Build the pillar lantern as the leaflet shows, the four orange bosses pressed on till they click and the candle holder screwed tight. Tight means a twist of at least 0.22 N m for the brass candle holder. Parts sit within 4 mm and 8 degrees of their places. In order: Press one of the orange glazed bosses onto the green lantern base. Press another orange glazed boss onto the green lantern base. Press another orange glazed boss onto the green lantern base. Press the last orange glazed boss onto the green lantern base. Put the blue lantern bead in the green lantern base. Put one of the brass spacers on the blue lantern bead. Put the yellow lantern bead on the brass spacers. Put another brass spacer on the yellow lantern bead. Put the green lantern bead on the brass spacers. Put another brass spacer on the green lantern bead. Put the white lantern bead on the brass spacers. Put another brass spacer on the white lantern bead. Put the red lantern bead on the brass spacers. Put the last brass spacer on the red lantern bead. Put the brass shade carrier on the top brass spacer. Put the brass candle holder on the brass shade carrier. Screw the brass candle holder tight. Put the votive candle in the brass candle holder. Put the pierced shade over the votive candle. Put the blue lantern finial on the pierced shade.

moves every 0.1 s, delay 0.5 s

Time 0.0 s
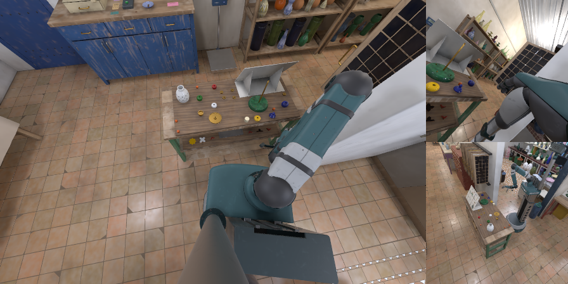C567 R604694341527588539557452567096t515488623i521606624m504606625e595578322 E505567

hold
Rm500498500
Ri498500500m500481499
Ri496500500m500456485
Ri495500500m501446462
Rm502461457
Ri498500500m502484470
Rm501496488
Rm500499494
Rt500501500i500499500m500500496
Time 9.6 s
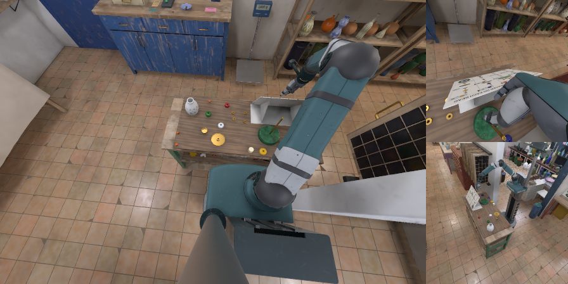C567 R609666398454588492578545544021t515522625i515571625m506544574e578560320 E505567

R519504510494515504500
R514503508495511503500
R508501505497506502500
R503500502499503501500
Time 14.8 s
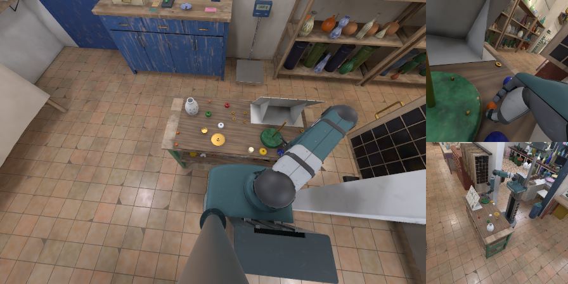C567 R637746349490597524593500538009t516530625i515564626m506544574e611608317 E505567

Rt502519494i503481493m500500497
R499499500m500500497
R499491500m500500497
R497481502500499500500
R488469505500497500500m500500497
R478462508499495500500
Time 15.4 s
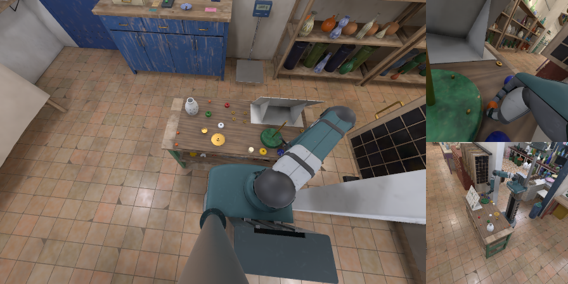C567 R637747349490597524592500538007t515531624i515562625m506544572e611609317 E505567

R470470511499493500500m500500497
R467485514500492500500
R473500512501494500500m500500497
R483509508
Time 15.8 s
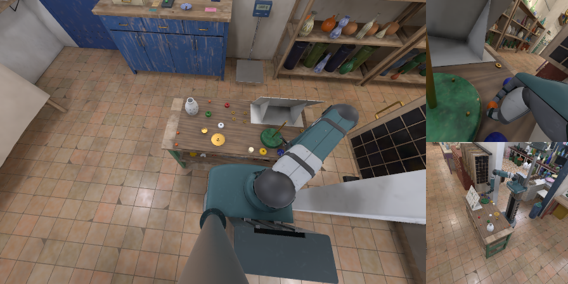C567 R636743349490597524592500539007t515531624i515562625m506544568e611605318 E505567

R492508505500498501500
hold
hold
R500500500
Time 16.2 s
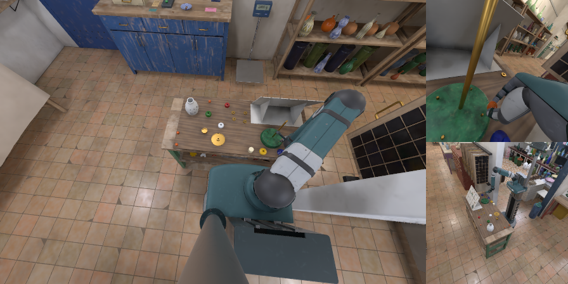C567 R624731354488597522587500548007t515531624i515562625m506544565e603594323 E505567

R500499500
R500494499
R501489498500501500500
R503487494500502500500
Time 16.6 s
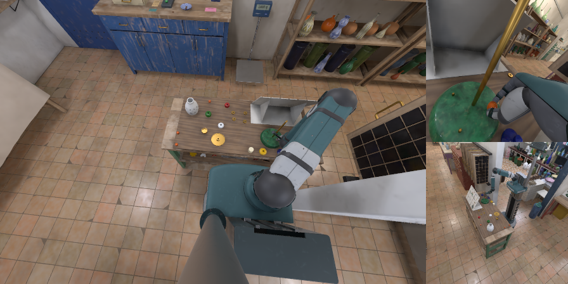C567 R621734356487597522586500550007t515531624i515562625m507544563e602595324 E505567

R506487489500503500500
R507498486500503500500
R507509486500503500500
R505514491500503500500
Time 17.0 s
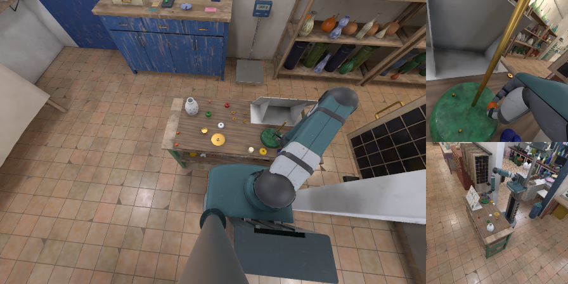C567 R621731355487597522587500550007t515531624i515562625m507544563e602593323 E505567

R503513496
R501508498
R500503499
hold
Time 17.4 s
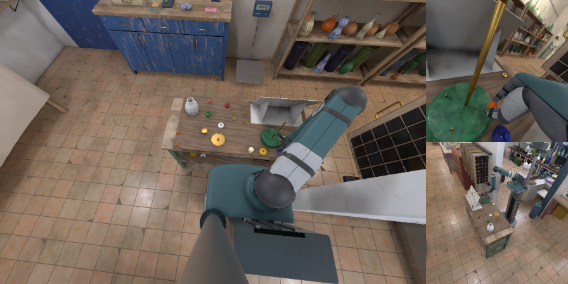C567 R623729351488597523589500546007t515531624i515562625m507544563e604590321 E505567

hold
R500500503
R499501506500499500500
R499502508500498500500
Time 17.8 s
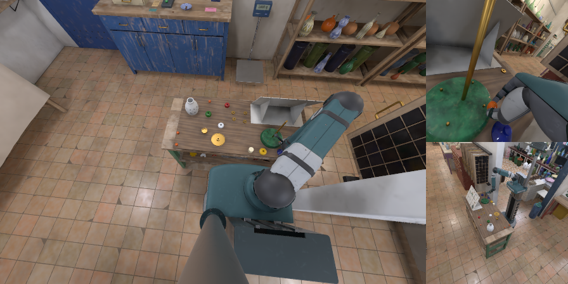C567 R624734349488597523589500545007t515531624i515562625m507544563e606596321 E505567

R499503509500498500500
R498504507
R498505504500499500500
R500508502
R500510501
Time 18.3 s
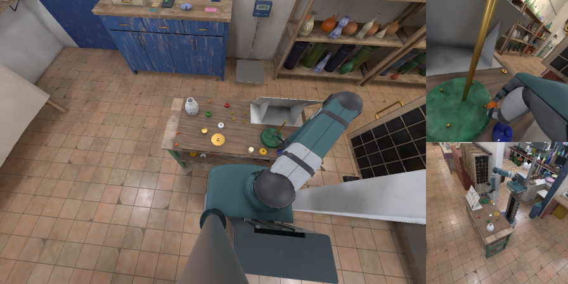C567 R624734350488597523589500545007t515531624i515562625m507544563e605596321 E505567

R500510500
R500508500
R500507500
R500510499
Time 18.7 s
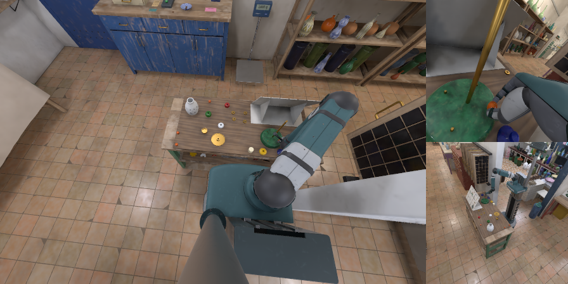C567 R623736353488597523588500547007t515531624i515562625m507544563e604599323 E505567

hold
R500507500
hold
hold
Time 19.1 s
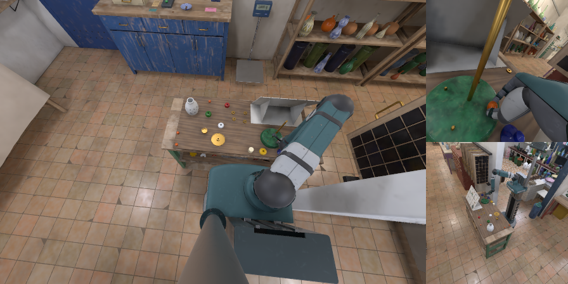C567 R623739354488597523588500547007t516531624i515561625m507544563e605601323 E505567

R500502500t500510497i501490497
R500497500t500501500i500499500
R499491498t500498500i500502500
R496485495501500500500t501496500i500504500
R483479493502499499500t500491500i500508500m500500502
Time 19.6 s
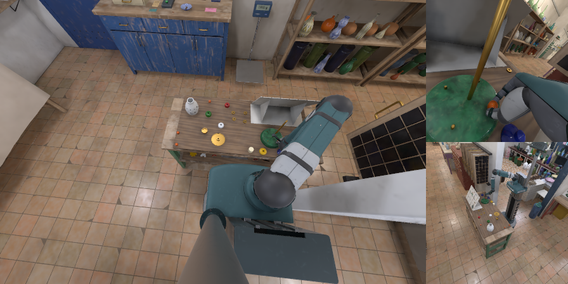C567 R624740354488597523588500547007t516531624i515561625m507544563e605602324 E505567

R469476492503498500500t500493500i500508500m500499507
R457481494503496500500t499496500m500499508
R450487498503493500500m500500506
R447493502503491500500m500500505
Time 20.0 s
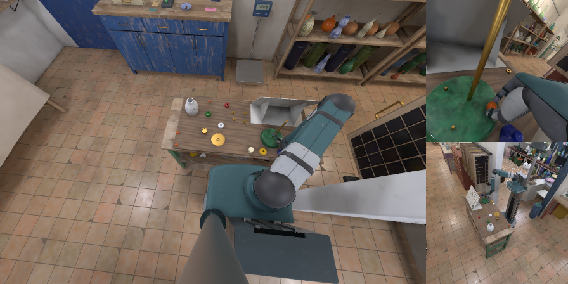C567 R623737352488597523588500547010t516529624i515564625m507544563e604598323 E505567

R445497504503490501500
R444500506502488502500
R445502508502487502500
R445503509502487502500
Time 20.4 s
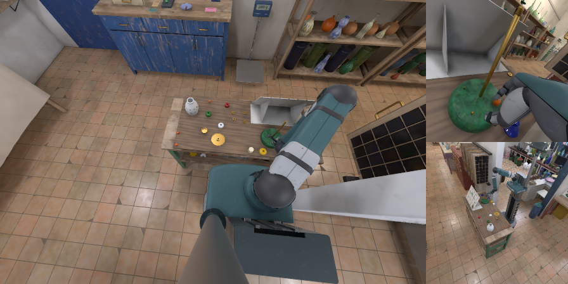C567 R606728350487596526585497553021t515522624i515572625m507543571e597592327 E505567

R445503509502487502500
R445503510502486502500
R445504510501486502500
R445504510501486502500
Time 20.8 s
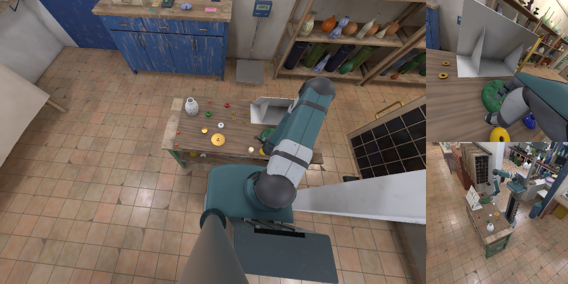C567 R586728352482595527576496565021t515522624i515572625m507543574e587594334 E505567

R445503510501486502500
R445503509501486503500
R445503509501487503500
R446503509500487502500
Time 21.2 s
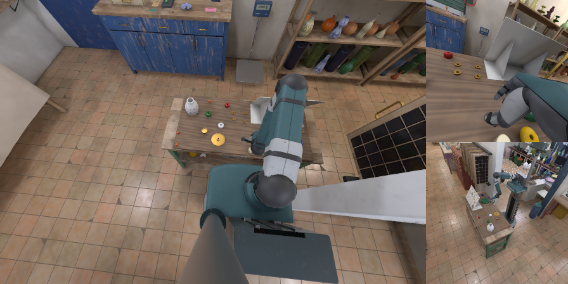C567 R560729356473593524560496580021t515522624i515572625m507543574e565598343 E505567

R446503509500487502500
R445503509500488503500
R445503508500488503500
R446503508500489502500
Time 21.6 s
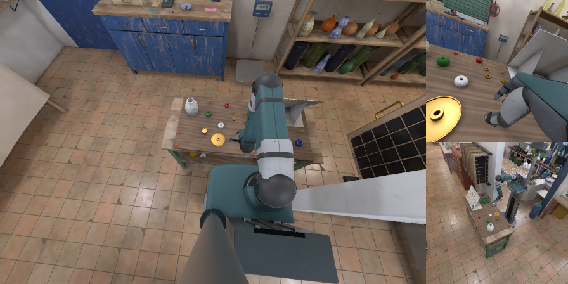C567 R540730359467592520544497590021t515522624i515572625m507543574e550599345 E505567

R446504508500489502500
R446504508500490503500
R446503508500491503500
R446503509500491502500
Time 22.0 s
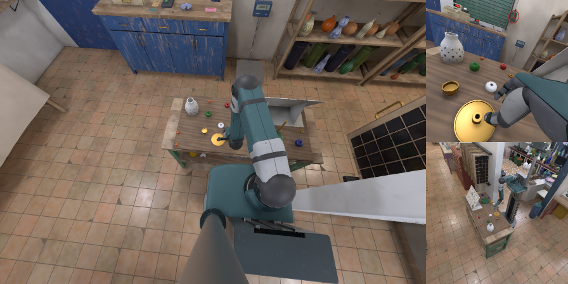C567 R517732363461591513527498596021t515522624i515572625m507543574e531599344 E505567

R446503509500492502500
R446503508499493503500
R447504508499493502500
R447505508500493502500
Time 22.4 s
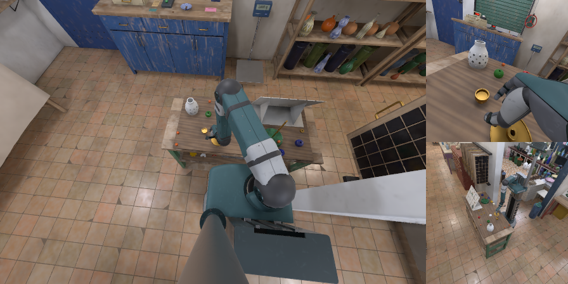C567 R493734367457590507512498599021t515522624i515572625m507543574e516600339 E505567

R448504508500494503500
R450504508499495502500
R454505507499496502500
R467505505500497502500
